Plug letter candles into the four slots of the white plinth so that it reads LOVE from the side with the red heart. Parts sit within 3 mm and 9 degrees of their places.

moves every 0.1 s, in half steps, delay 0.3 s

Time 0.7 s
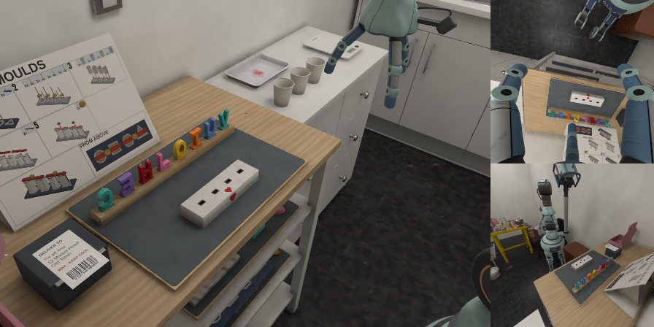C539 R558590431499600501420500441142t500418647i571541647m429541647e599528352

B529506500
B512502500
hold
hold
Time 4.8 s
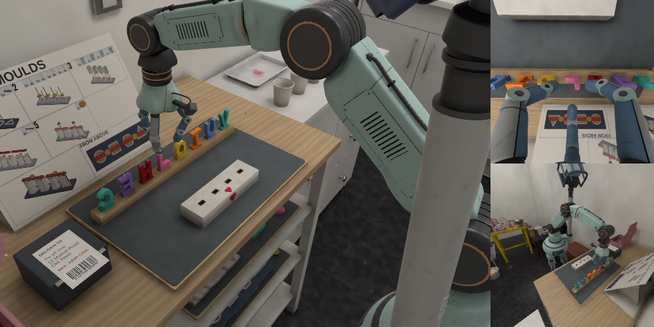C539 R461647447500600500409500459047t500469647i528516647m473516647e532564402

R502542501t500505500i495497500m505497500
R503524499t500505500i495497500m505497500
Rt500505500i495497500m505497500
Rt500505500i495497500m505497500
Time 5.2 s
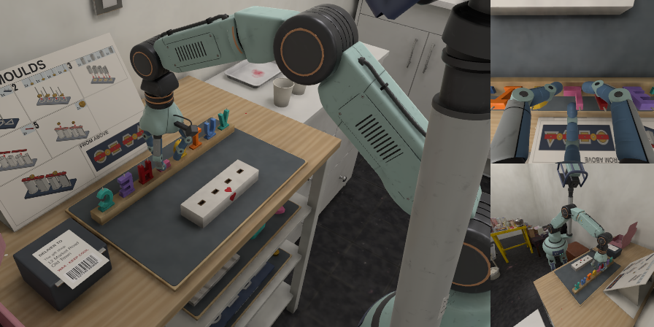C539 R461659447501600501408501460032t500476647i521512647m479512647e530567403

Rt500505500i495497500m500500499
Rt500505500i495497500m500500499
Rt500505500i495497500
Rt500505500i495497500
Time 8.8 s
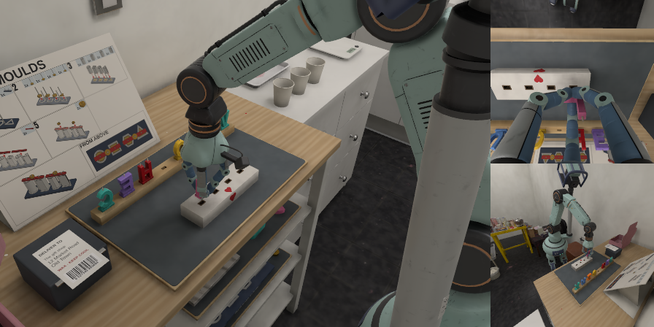C539 R487653416500600499408500460005t500493646i506502646m483510646e551542387

R500510500
R502510501
R500512500
R500512500
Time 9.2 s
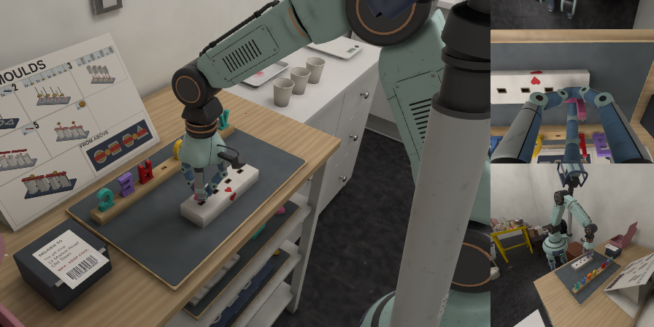C539 R486655416502600495408500461005t500493646i506502646m483510646e549543388

R500512500
R500512500
R500512500
R500508500
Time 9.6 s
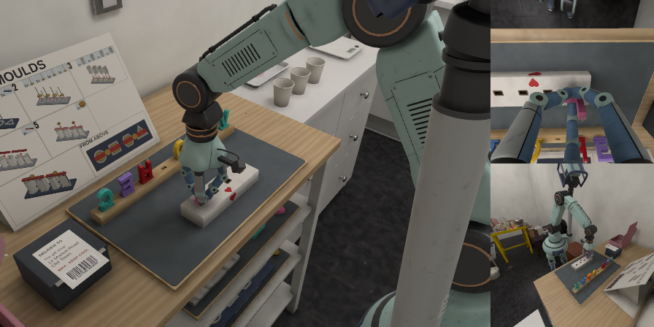C539 R486657416502600495408500461005t500493646i506502646m483510646e548544389

hold
hold
R500500500t500510495i486493491m514491493
Rt500503499i496498498m504497499
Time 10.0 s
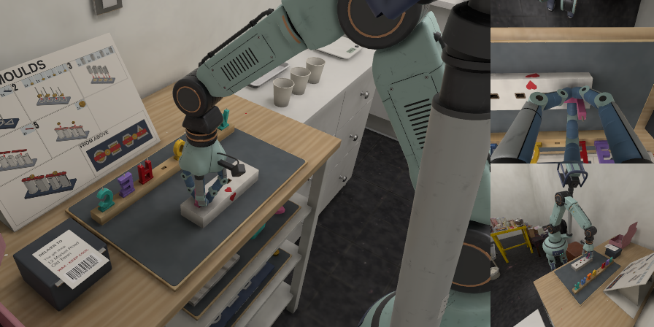C539 R486659416502600495408500461005t500493646i506502646m484510646e547545389

R500498500t500499500i501501500m499501500
Rt500497500i503502500m497502500
Rt500494499i505503499m496502499
Rt500481500i517510500m485509499
Rt500479501i519511501m485508500
Ri515509501m492504500
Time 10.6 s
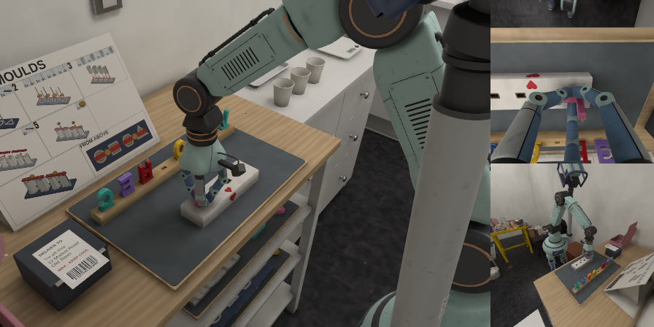C539 R486659416502600495408500461011t500490646i508504646m481512647e547545389

Rm501499500
R500498500m504497500
R500486500i501501500
R500468500m502499500
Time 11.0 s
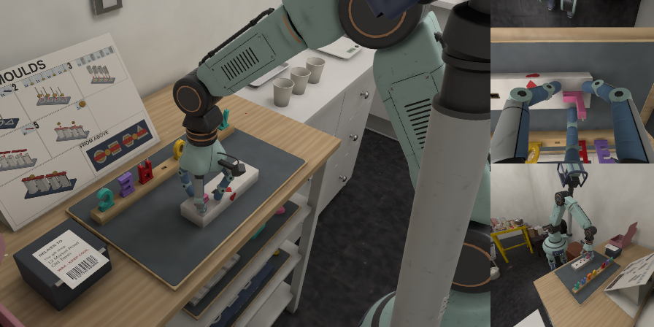C539 R486659416502600495408500461049t500469647i526514647m468518646e547545389

R497446501
R495430509
R486438535
R476456566
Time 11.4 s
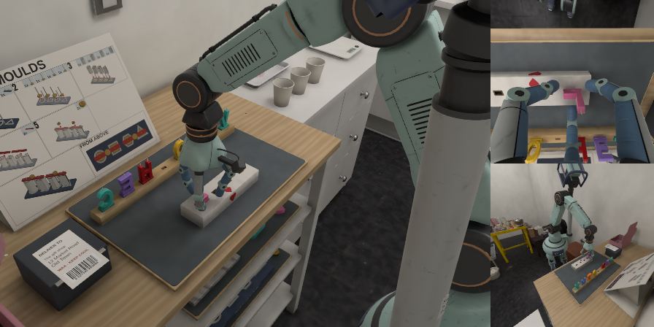C539 R486654416502600495408500461048t500468647i528515647m472516646e550542387

R468482582502500501500
R466502588504500501500
R467510590506500502500
R467512592505500504500
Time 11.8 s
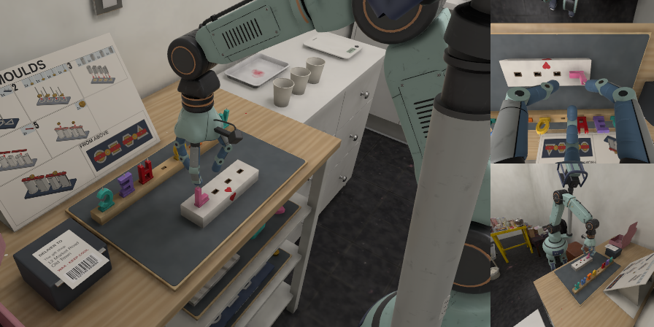C539 R482642428502600495408500461048t500468647i528516647m472516646e548545391

R468512588
R470512583504500501500
R475510568504500501500
R482506547
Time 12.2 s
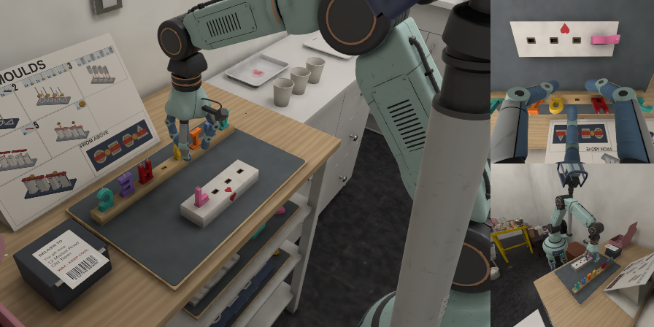C539 R474644448501600498408500460048t500468647i528516647m472516646e540555401

R491502527
hold
hold
hold
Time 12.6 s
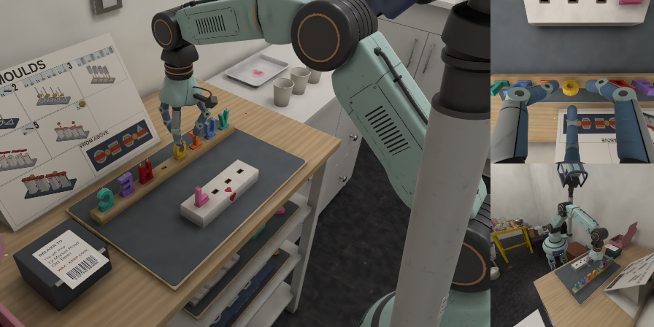C539 R470646458500600499408500460048t500468647i528516647m472516646e536563407

hold
R499518497502498501500t500506500i495498500m504498500
R499536496
R501540496t500506500
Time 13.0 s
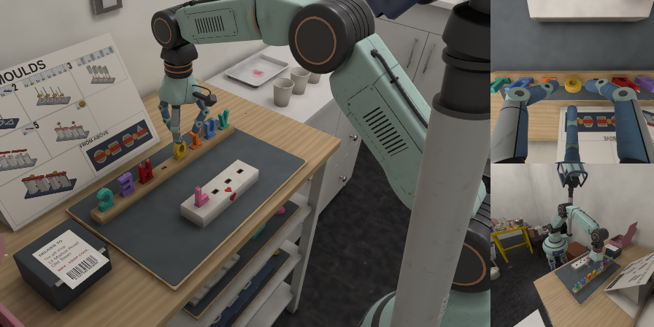C539 R470646459500600499408500460048t500468647i528516647m472516646e536563407

R503534499t500506500i496497500m504498500
R502520501t500506500i496497500
Rt500506500i496497500m504498500
Rt500506500i495498500m504498500
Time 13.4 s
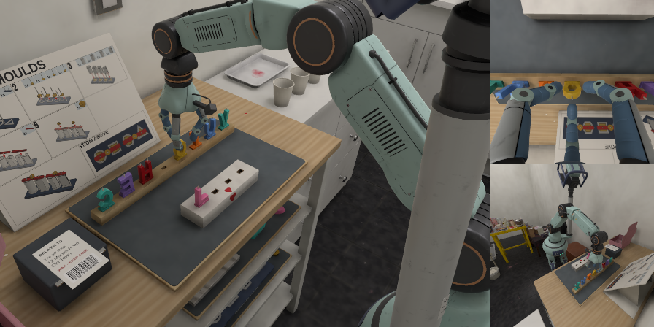C539 R470653458500600500409500460036t500476647i523513647m476514646e535564407

Rt500506500i495498500m504498500
Rt500506500i495498500m504498500
Rt500506500i495497500m504498501
Rt500506500i495497500m504498500
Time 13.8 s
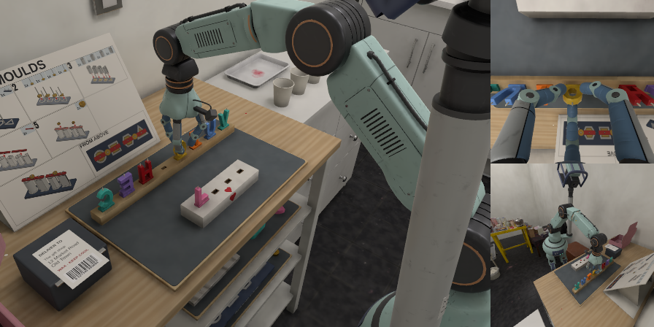C539 R470654458500600500409500460024t500483647i518510647m480512646e535564407

Rt500506500i495497500m499500500
Rt500507499i495497500m499500499
Rt500502499i495497500
Ri495497499
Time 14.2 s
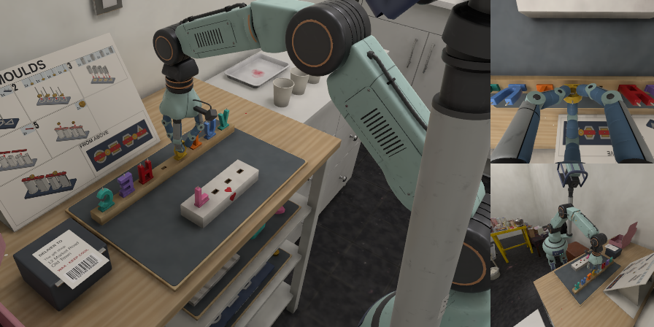C539 R470654458500600500408500460014t500489648i512507647m483510647e535564407

Ri495497499
Rt500506498i495497497m505497498
Rt500512494i488493492m513492494
Rt500517491i482490486m520488489
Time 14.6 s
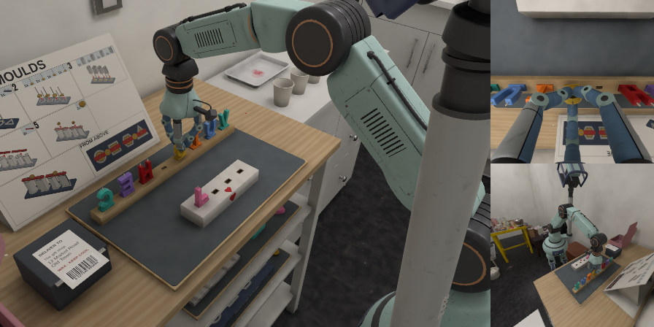C539 R470654458500600500409500460010t500492647i507504647m481511647e535564407

Rt500516490i481489485m520488488
Ri482489486
Ri484491488
hold
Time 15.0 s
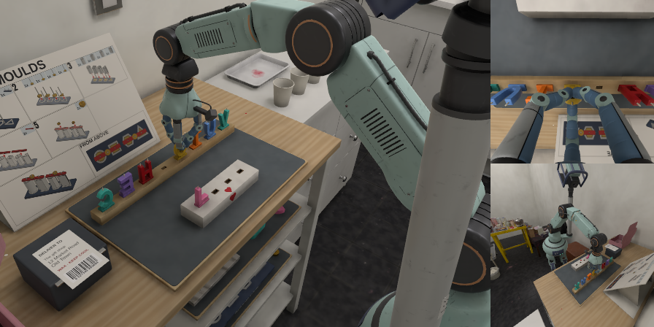C539 R470654458500600500409500460003t500496646i504502645m483511646e535564407

hold
R500476500
R501448498
R506426489
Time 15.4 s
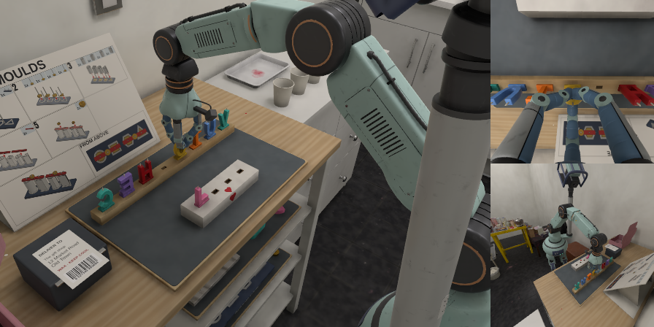C539 R470654458500600500409500460004t500495646i504502644m483510646e535564407

R513416479
R529428459
R542452438
R551474424
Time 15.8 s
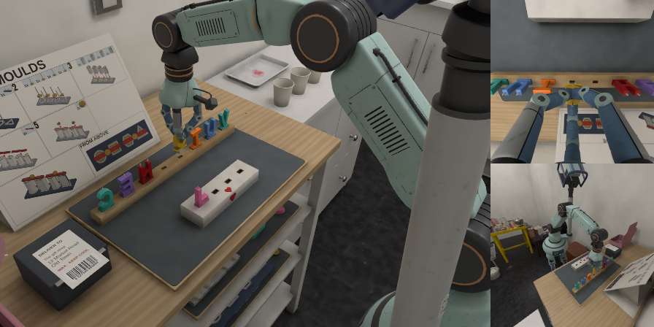C539 R471642457500600500409500460003t500495646i504502644m483511646e539558404

R555490417
R557500418
R555508419
R548528432
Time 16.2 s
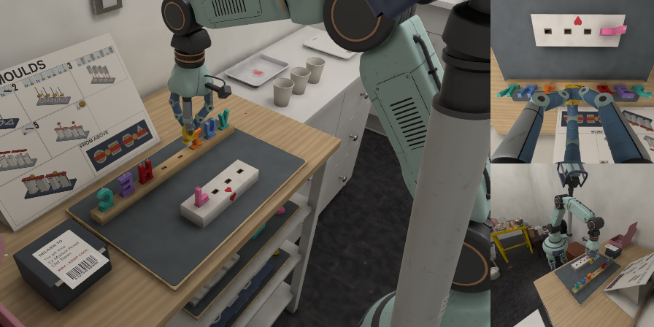C539 R482633441499600501409500460004t500495646i504502644m483511646e550545393

R537548447
R520554471
R505548491
R500530500
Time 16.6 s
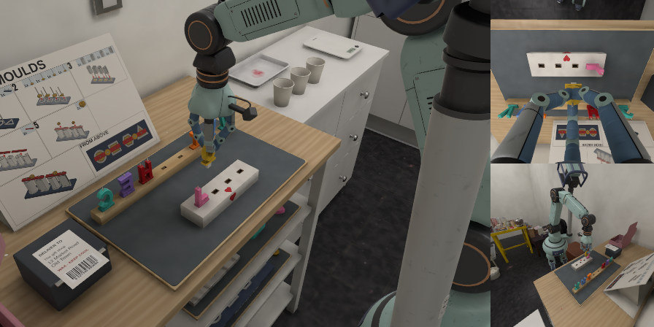C539 R492637427499600501409500460004t500495646i504502644m483511646e559538385

hold
hold
hold
R500500500502502501500
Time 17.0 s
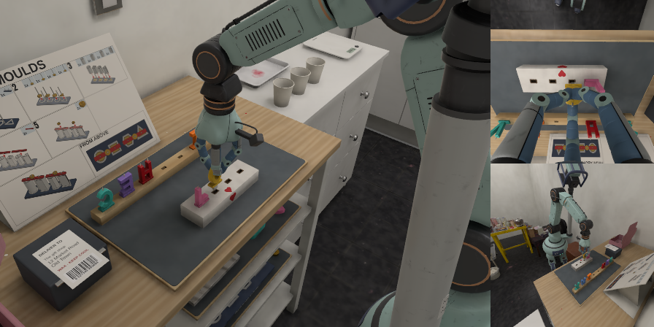C539 R493646425500600500408500460004t500495646i504502644m483511646e557539386

R500504500504504499500
R500506500509504499500
R500508500506504500500
R500510500
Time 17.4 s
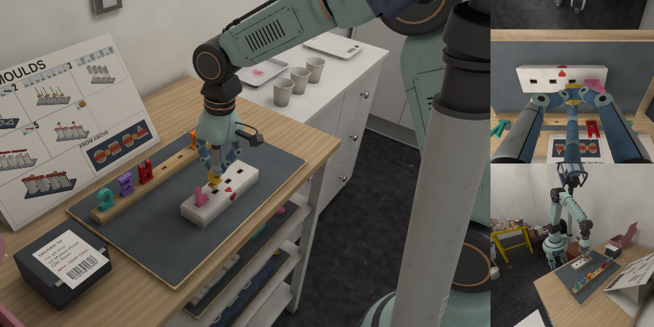C539 R493646425500600501408500461004t500495646i504502644m483511646e557539386

R500512500
R500512500
R502512501
R502512501
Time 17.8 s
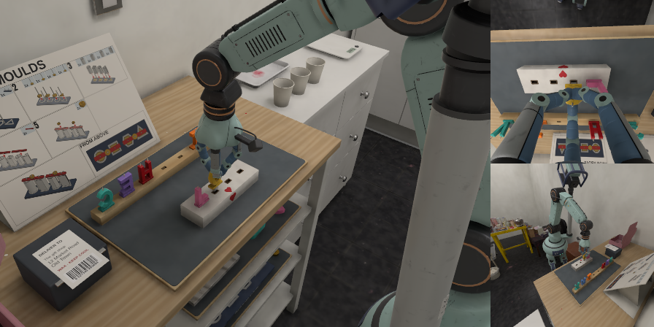C539 R493648425500600504407502463004t500495646i504502644m483511646e557539386

R500512500
R500512500
R500512500
R500508500
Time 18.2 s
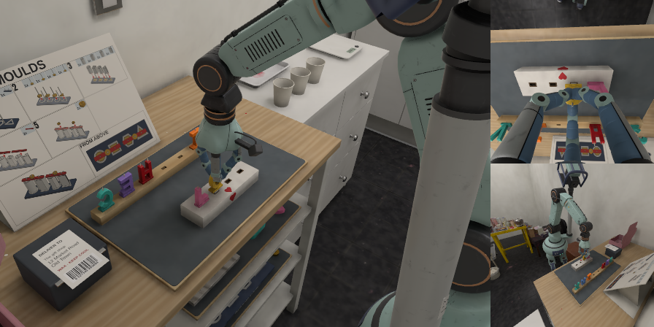C539 R494651425500600504407502463003t500495646i504502644m483511646e556540387

hold
hold
R500500500t500510494i488494492m514491493
R500498500t500503498i496498498m504497498
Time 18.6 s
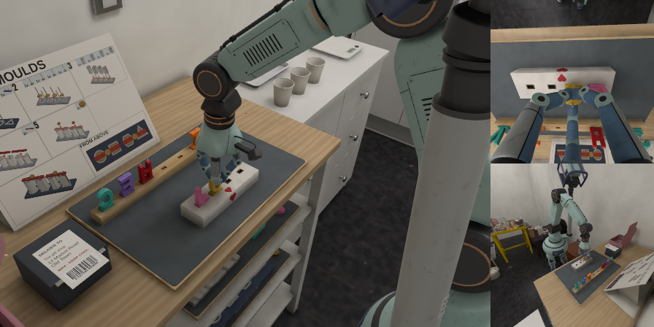C539 R494652425500600504407502463003t500495646i504502644m483511646e555540387

Rt500499500i501501500m499501500
Rt500497500i503502500m497502500
Rt500494500i505503500m496502500
Rt500481500i517510501m484508500
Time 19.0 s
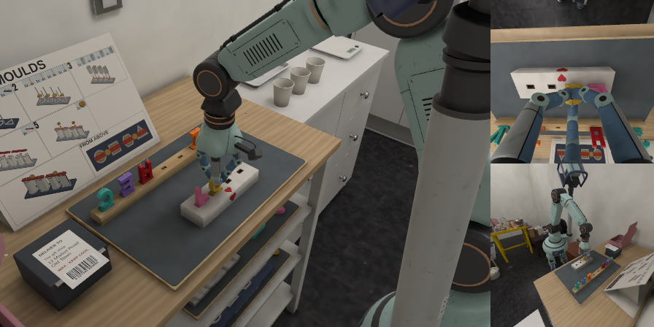C539 R494652425500600504407502463006t500494646i505502645m482512646e555540387

Rt500478501i519511502m485508500
Ri516510502m492504500
Rt500492500m501499500
Rm505497500
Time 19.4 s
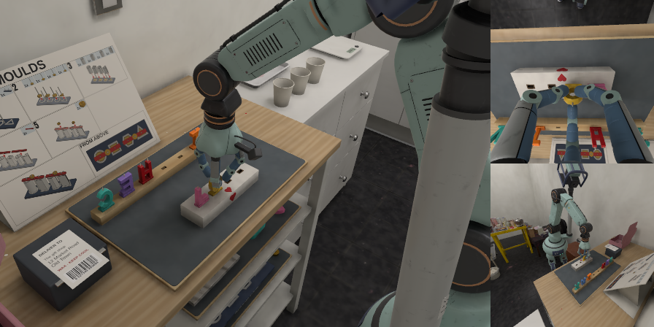C539 R494652425500600504407502463038t500476647i519510646m469518647e555540387

hold
R500498500
R498484499
R498466506
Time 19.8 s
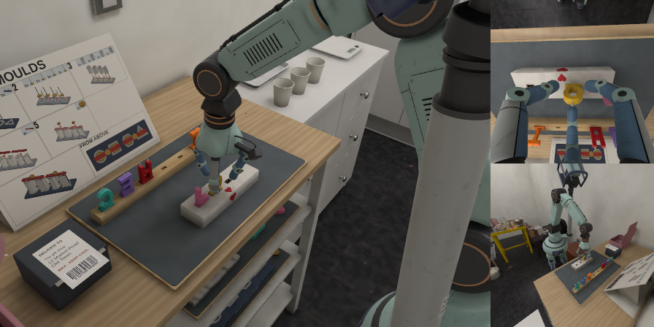C539 R494652425500600504407502463048t500468647i527516647m471517647e555540387

R499454527
R499452554
R500470580
R503492596498498499500
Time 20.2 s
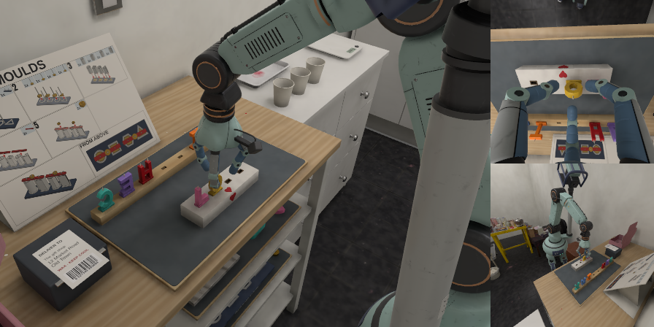C539 R493646428500600504407502463048t500468647i527516647m472516647e557539387

R503504602
R503508604498498499500
R503508602
R503508602500500500500
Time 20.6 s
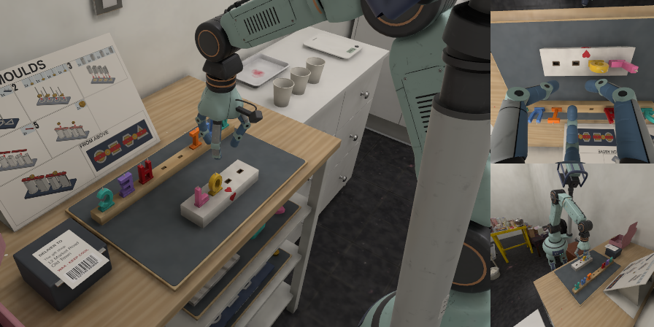C539 R494642450500600503408501462048t500468647i527516647m472516647e554543395

R505508603500498500500
R505508603498498499500
R504508601
R502508594499500502500
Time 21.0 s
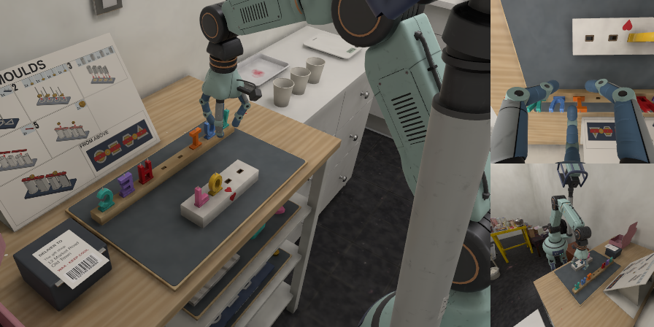C539 R494644469501600501408501461048t500468647i527516647m472516647e549554407

R504506577
R502504556
R501502530
hold
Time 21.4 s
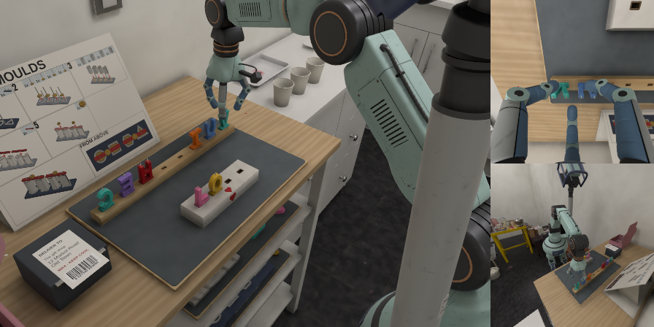C539 R495645489500600500408500460048t500468647i527516647m472516647e545568421

hold
R500500500
R500504500t500505500i495497500m504497500
R502524501500498500500
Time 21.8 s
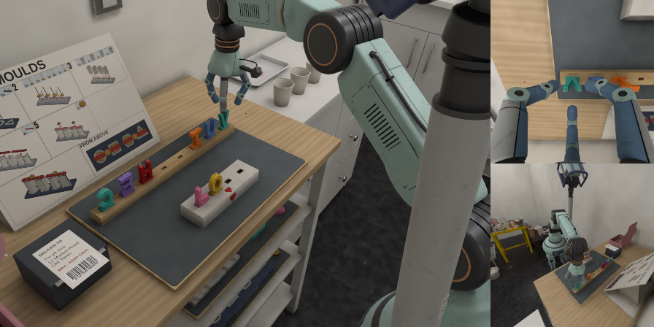C539 R495645493500600500408500460048t500468647i527516647m472516647e545571423

R503544499t500505500i495497500m504498500
R505552497t500505500i495497500m504498500
R503546497t500505500i495497500m504498500
R503528499t500505500i495497500m504498500
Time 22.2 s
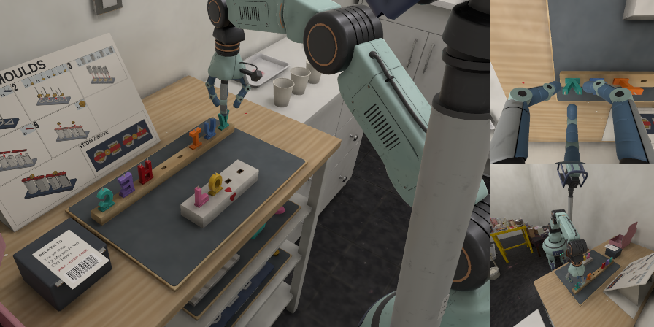C539 R496652493500600500409500459037t500474647i522513647m476514647e545572423

Rt500505500i495497500m504498500
Rt500505500i495497500m504498500
Rt500505500i495497500m504497500
Rt500505500i495497500m504497500
